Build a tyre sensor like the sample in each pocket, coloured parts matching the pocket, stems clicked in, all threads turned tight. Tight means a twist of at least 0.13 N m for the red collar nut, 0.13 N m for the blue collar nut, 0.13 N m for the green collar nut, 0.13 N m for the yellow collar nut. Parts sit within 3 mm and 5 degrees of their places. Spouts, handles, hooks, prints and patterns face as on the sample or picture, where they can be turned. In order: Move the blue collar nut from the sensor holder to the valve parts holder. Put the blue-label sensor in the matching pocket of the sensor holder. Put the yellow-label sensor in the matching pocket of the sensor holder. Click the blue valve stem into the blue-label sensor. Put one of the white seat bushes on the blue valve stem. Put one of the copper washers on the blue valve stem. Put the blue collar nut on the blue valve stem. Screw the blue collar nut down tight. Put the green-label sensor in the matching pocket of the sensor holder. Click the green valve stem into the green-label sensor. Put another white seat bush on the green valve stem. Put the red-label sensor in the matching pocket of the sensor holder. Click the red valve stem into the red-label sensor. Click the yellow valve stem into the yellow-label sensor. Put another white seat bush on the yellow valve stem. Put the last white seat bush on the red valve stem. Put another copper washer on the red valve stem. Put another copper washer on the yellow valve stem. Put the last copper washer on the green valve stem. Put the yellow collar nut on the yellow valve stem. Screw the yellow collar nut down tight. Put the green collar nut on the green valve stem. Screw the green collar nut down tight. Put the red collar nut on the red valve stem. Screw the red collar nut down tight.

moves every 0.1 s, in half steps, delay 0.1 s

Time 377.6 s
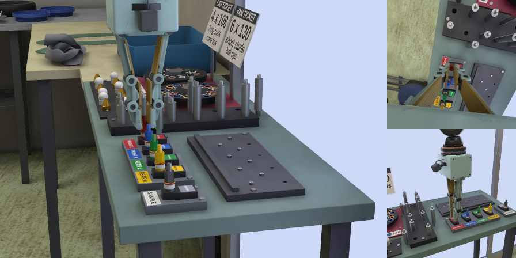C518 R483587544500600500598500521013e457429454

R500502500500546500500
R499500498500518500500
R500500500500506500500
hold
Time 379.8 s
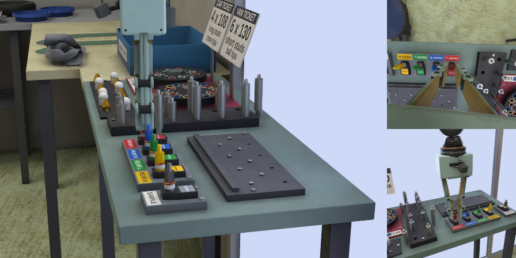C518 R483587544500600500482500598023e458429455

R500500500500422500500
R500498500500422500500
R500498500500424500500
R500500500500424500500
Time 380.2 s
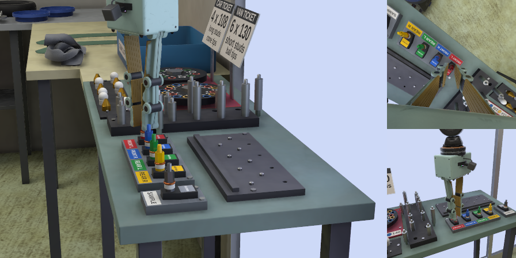C518 R483587544500600500425500566023e457429455

R500500500500422500500
R500500500501422502500
R500500500501428502485
R502500499500454500500
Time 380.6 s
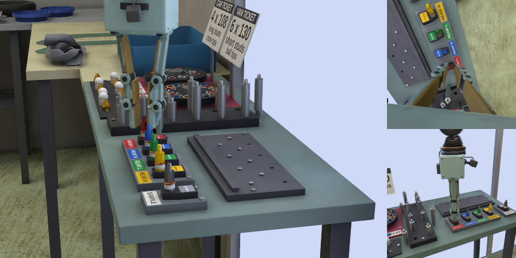C518 R483587544499600500401499513023e458429454

R500500500500480500500
R500500500
hold
hold
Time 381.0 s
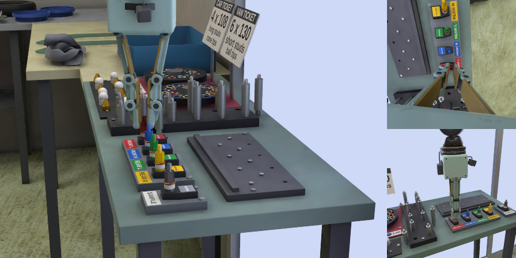C518 R483587544499600500400499504013e458429454

hold
hold
R500500500500534500500
R500500500500568500500
R500500500499580498500
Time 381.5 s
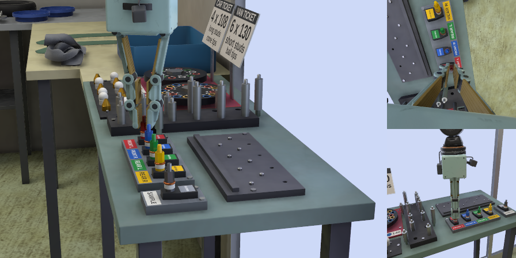C518 R483587544499600500405499530013e458429454

R500502500499580498500
R500502500500580500500
R500502500500580500500
R500502500500578500500
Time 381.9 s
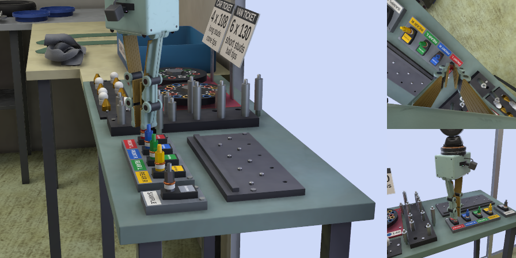C518 R482587544500600500440499580013e457429454

R500502500500578500500
R500502500500580500500
R500502500498578501500
R500502500498564501500
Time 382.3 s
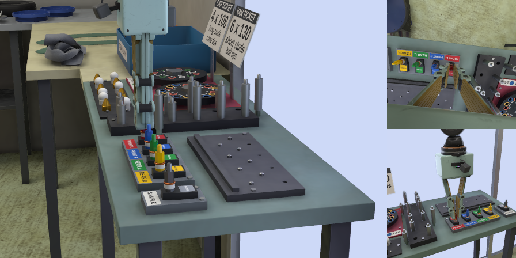C518 R482587544500600501496499600013e457429454

R502504499498552501500
R502504499500546500500
R502504499498546501500
R502504499498546501500
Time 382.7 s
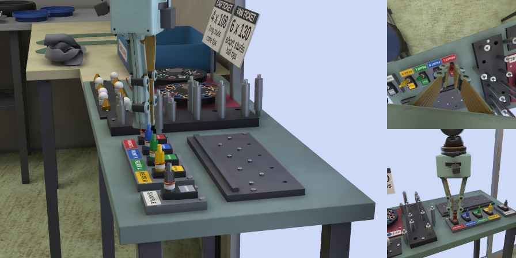C518 R482587544500600501528499596013e457429454

R502504499498542501500
R500504497499526498500
R500504497497510500500
R502504499498504501500
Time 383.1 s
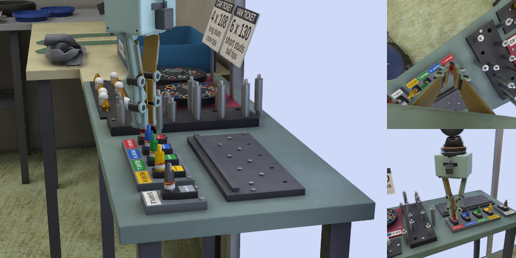C518 R482587544500600501551499586013e457429454

hold
hold
R500500500500500500500
hold
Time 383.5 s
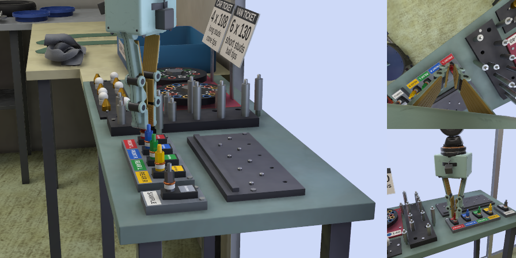C518 R482587544500600501551499586013e457429454

hold
hold
R500500500500500500511
hold
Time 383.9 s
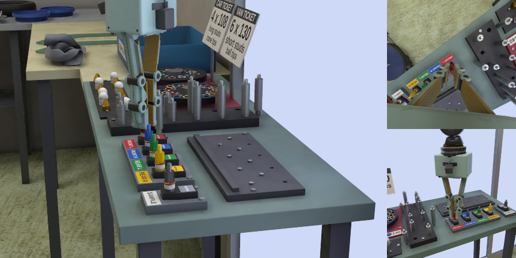C518 R482587544500600501551500586013e457429454

hold
hold
hold
R500496500
R502488499
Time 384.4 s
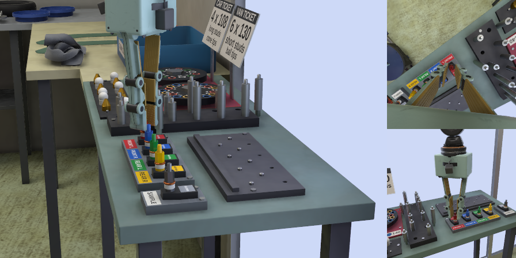C518 R482587544500600501551499586024e457429454

R502472499
R502456499497500500526
R499444498
R500438500
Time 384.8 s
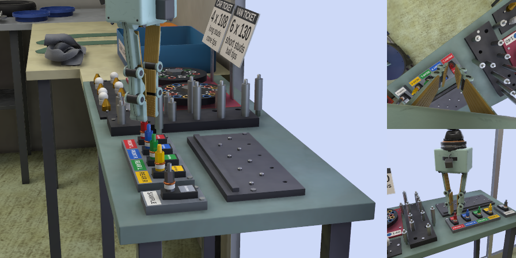C518 R483580544500600500551500586028e456425451

R500436500
R500442500
R500456500
R500466500
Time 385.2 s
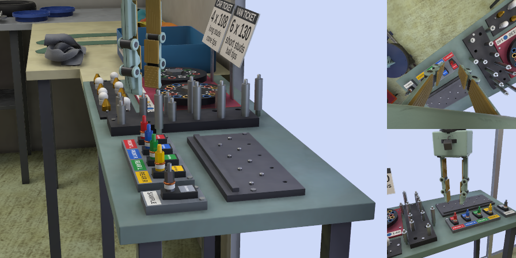C518 R483566544500600500551500586050e455421446

R500482500
R500494500
hold
hold
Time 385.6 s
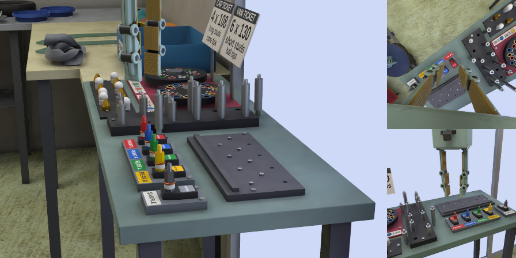C518 R483563544500600500551500586050e455420445

hold
hold
hold
hold
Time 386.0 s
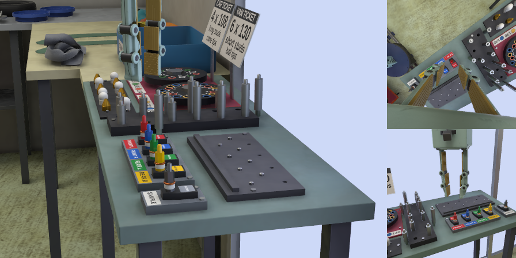C518 R483563543500600500551500586050e455420445

hold
hold
hold
hold
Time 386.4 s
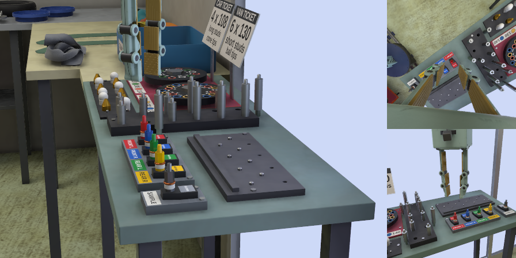C518 R483563543500600500551500586050e455420445

done
